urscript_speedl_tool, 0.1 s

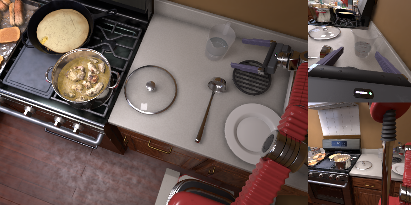R 383 996 583, -80 43 42, 47 1 88, 128. Camera 1123, 0 94 33, 100 0 0

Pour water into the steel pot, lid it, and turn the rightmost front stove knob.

speedl(in_tool([-0.010, 0.011, 0.025, 0.04, 0.04, -0.05]), a=5)
rq_move(0)
